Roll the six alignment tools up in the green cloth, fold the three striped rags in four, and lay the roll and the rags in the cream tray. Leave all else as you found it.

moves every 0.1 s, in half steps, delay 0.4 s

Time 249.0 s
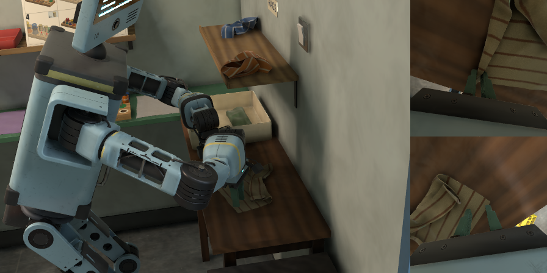C527 R507745612503600498455500411032e479683542 L489749660505600502530500405012e455695730

R502504496502498500500
R503508494502496502500
R503512492502496504500
R505516492502496504500
R505516494
R500514498
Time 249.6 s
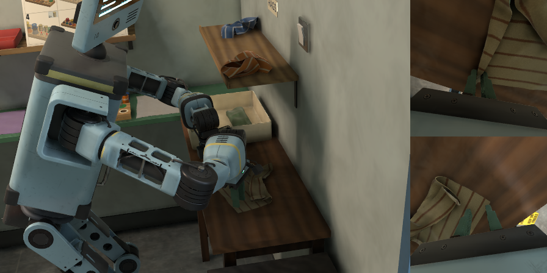C527 R508746611502600499455500411032e479683541 L489749660505600502530500405012e455695730

R500512500
R500508500
R500506500
hold
hold
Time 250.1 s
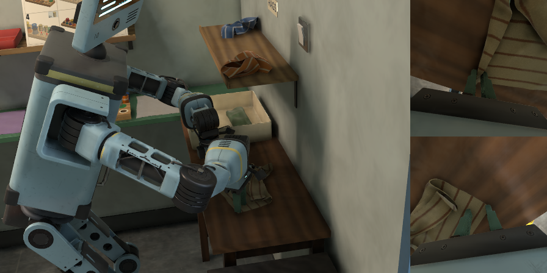C527 R508749610500600500457500410032e478684541 L489749660505600502530500405012e455695730

R500506500500500500495
hold
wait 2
R498506500500500500494
hold
hold
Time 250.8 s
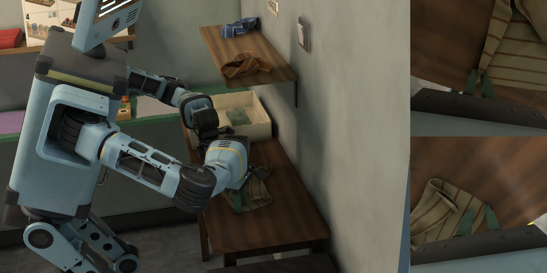C527 R508749610500600500457500410027e478684541 L488749660505600502530500405012e455695730

hold
R500506500500500500494
hold
hold
hold
R498506500500500500494
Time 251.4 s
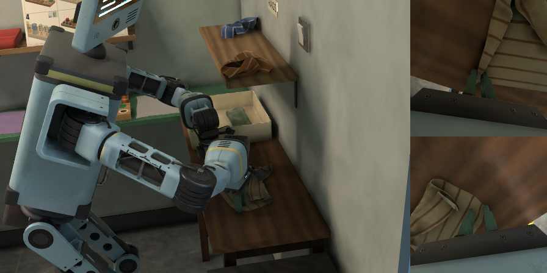C527 R508749610500600500457500410016e478684541 L488749660505600502530500405012e455695730

hold
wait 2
R500506498500500502497
hold
R500506498500500500500
hold
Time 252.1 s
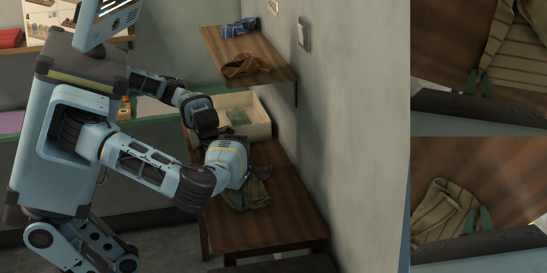C527 R508749610501600500457500410011e478684541 L488749660505600502530500405012e455695730

R500506498500500500495
hold
hold
hold
hold
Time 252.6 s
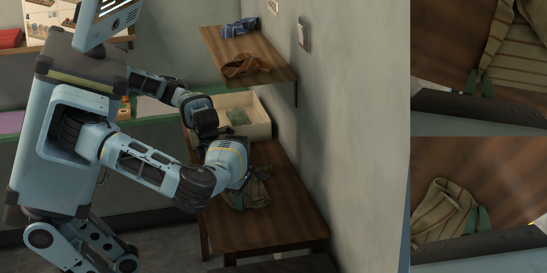C527 R508749610500600500457500410002e478684541 L488749660505600502530500405012e455695730

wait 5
R498504498 L500498500
R498500498 L500496500
R498494500 L500490500
R498486500 L498484500
R498478500 L496478500
R496474500 L496476502
R490468501498502498500 L496472504
R484464500e505480492 L494468503500502498500
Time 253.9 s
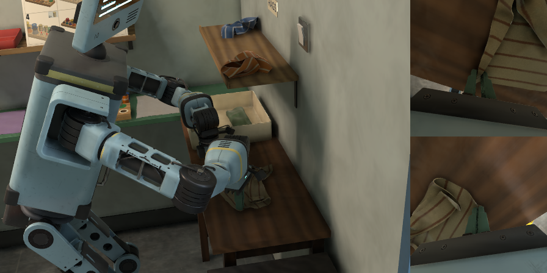C527 R508748610500600500457500410002e478684540 L488747660505600502530500405012e455695730

R478460500498502496500e505478491 L492462503500502496500
R472458499498504496500 L490458503503504494500
R476462499498504496500 L489464505503504494500
R482470500498504498500 L494472503
R490484499498502498500 L498486504
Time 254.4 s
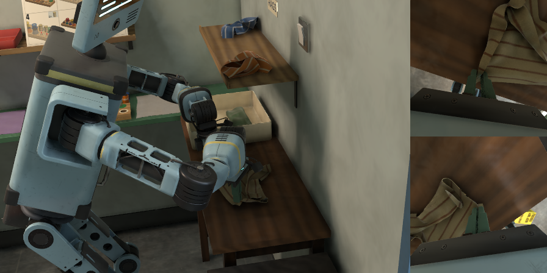C527 R505740610501600499456500410002e479679538 L487740661507600502529500404012e456692732

hold
R500502500
hold
hold
hold
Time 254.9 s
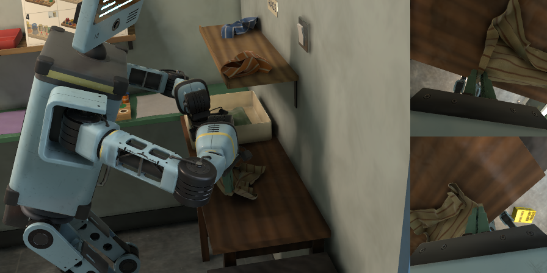C527 R500732610505600498454500411002e479677537 L485732661510599503527500404012e457689733

hold
hold
R494484499 L496484500496502498500
R488464499500502500500 L494464499491502495500e498482520
R482444498498504500500 L492442501483502494500
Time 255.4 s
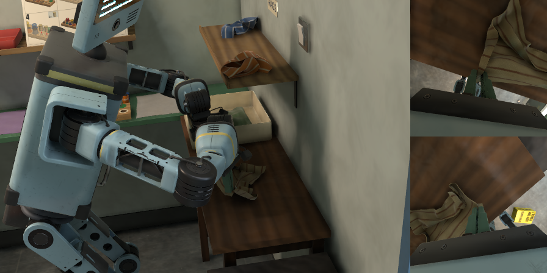C527 R500732610505600498454500411002e479677537 L485732662510599503527500404012e457689733

R476432497498504500500 L488430503478504496500
R472426499498504500500 L484428502478504496500
R472426497500504500500 L484428502477504493500
R472432497500504500500e508456497 L484432502477504493500
R470434497500504500500e508440497 L482436500479506494500
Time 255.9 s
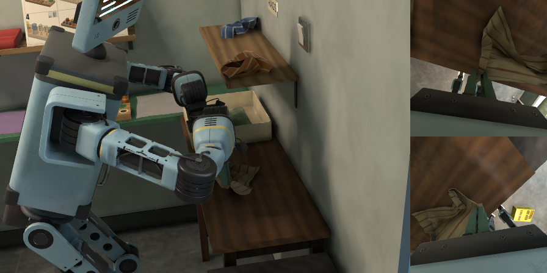C527 R497721610505600497452500412002e480673536 L484721662514599491525488404012e455685739

R470436499498504500500e508436501 L480438500478506496500
R468438496500504500500e502434496 L478438500478504496500
R468440496500506500500e500444498 L476442501478504496500
R468442496500506502500e498442498 L474444499479506494500
R466444498500506502500e498442502 L472446499479508494500
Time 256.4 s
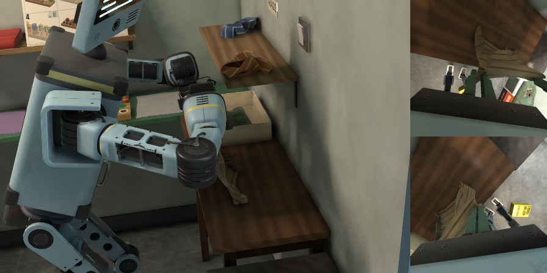C527 R489702609506600496449500414002e482660536 L479702662518594470520466408012e451681748

R466448496e496452500 L472452499480508496500
R472456497500504500500 L476460497482506496500
R480470498 L484472498488504497500
R490486499 L492488499494502499500
L498496500
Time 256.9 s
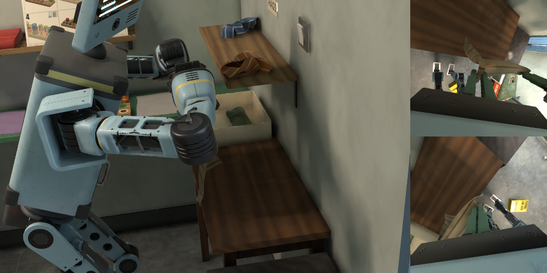C527 R479687608506600496445500416002e482644535 L472687662521585451513448416012e445679755

hold
R500500500500502500500
hold
hold
hold
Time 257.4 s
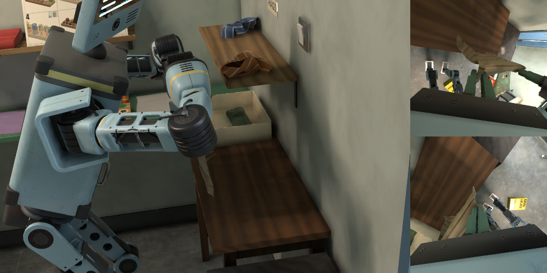C527 R477683608506600496444500417002e481642535 L469684662521581445510443419011e443678756

hold
hold
hold
hold
hold
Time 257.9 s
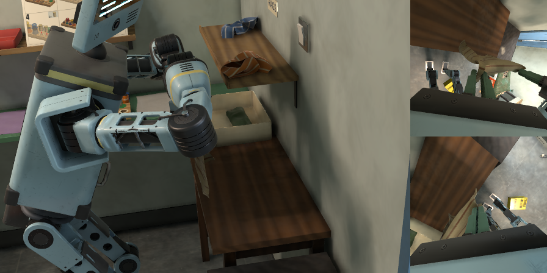C527 R477683608506600496443500418002e481642535 L469684662521581446510443419011e443678756

hold
hold
hold
hold
hold
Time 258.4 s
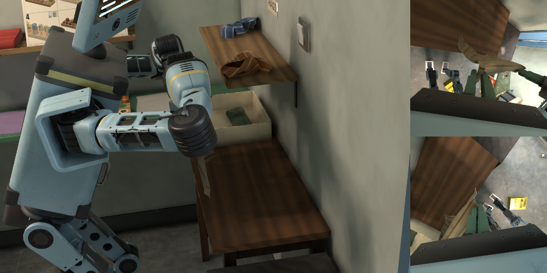C527 R477683608506600496443500418002e481642535 L469684662521581446510443419011e443678756

hold
hold
hold
hold
hold
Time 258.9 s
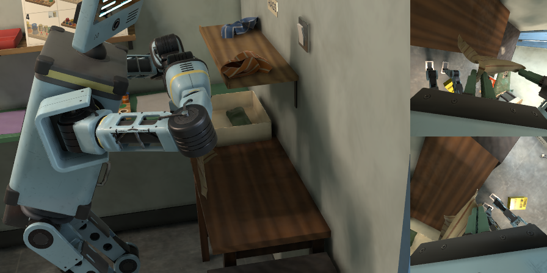C527 R477683608506600496443500418002e481642535 L469684662521581446510443419011e443678756

hold
hold
hold
hold
hold
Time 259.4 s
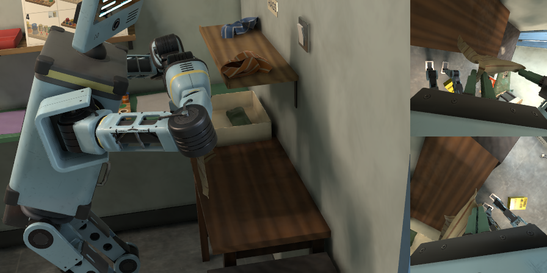C527 R477683608506600496443500418002e481642535 L469684662521581446510443419011e443678756

hold
hold
hold
hold
hold
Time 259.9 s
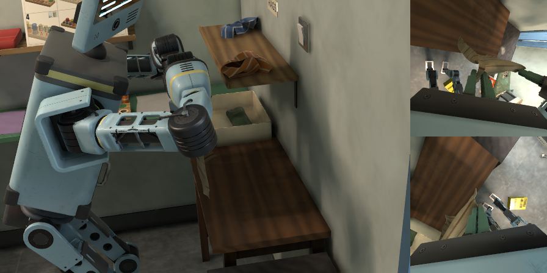C527 R477683608506600496443500418002e481642535 L469684662521581446510443419011e443678756

R500502498 L500502500498494504500
R498504498 L498504500497490510500
R498506496500500502500 L496506498494484515500
R498506496 L496506496494480519500
R497508494502500502500 L496508496492478521500
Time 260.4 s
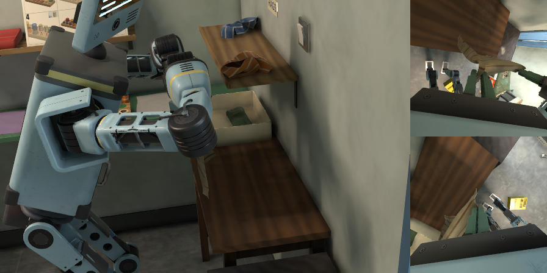C527 R477683608506600496443500418002e481642535 L469684662521581445513442419011e443679756

R497508494502500502500 L496508498492478521500
R497508494 L496506498492476521500
R496508496500500502500 L496506496494476521500
R496508496 L496508496494478521500
R497508494502500502500 L496508496492478521500
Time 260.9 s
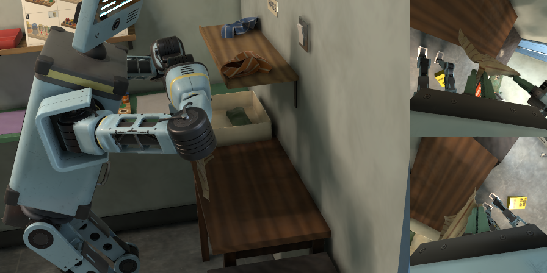C527 R476685607504600497444500417002e481643533 L468686661517581443537442428011e442681756

R497506494 L496506498491478523500
R498506496502500502500 L496506498491478523500
R498508496 L496508496494476521500
R496508496500502502500 L496508496494478521500
R497508494500502502500 L496506496492478521500
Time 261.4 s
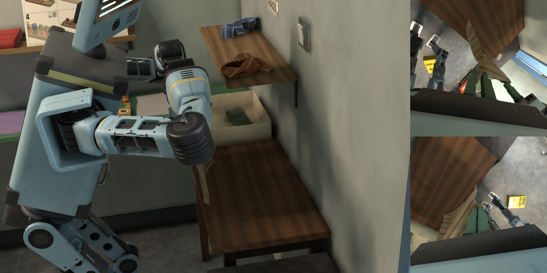C527 R475687605502600499444500417002e480645531 L467687659512580441563447442011e442683756

R497506494502500502500 L496506498492478519500
R498506496 L496506498494482515500
R498504498 L498504498497488512500
L500502498497494508500
hold
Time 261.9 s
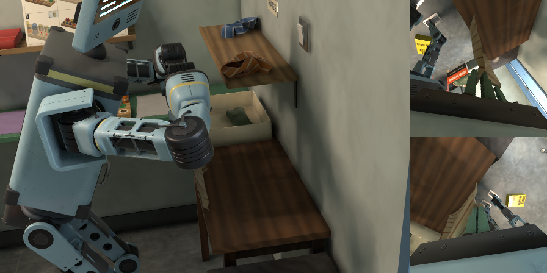C527 R474689604500600499443500418002e479646530 L467689658510578438581458460003e440685756

hold
hold
hold
hold
hold
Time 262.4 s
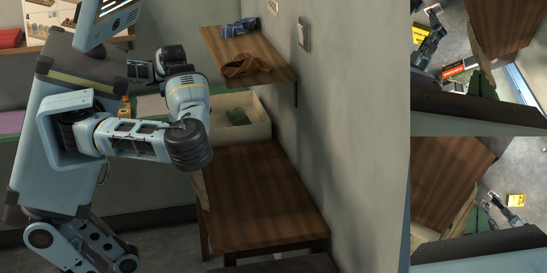C527 R474689604500600500443500417002e479647529 L466690658509576436587463468003e439687756

hold
hold
hold
hold
hold
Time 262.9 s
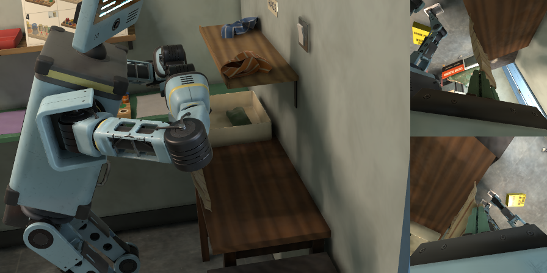C527 R474689604500600500444500417002e479647529 L466690658509576436587463467003e439687756

hold
hold
hold
hold
hold
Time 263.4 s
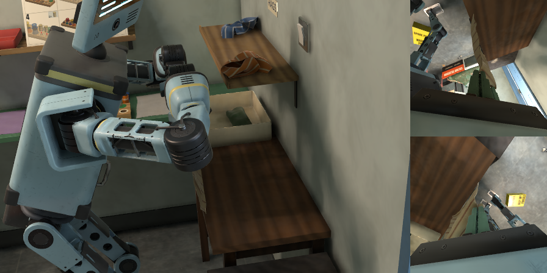C527 R474689604500600500444500417002e479647529 L466690658509576436587463467003e439687756

hold
hold
hold
hold
hold
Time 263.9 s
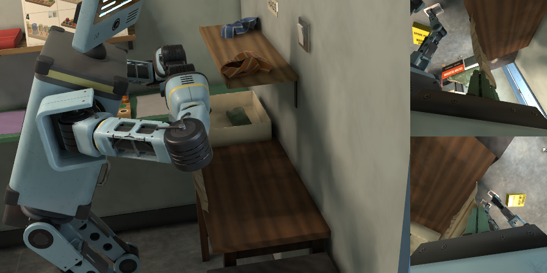C527 R474689604500600500444500417002e479647529 L466690658509576436587463467003e439687756

hold
hold
hold
hold
hold
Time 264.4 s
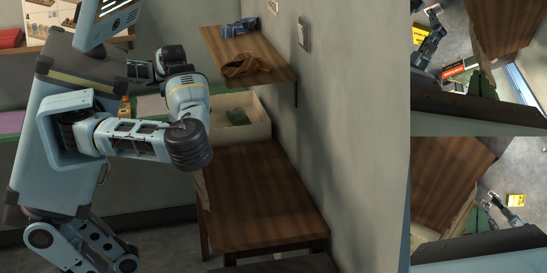C527 R474689604500600500444500417002e479647529 L466690658509576436587463467003e439687756

hold
hold
hold
hold
hold
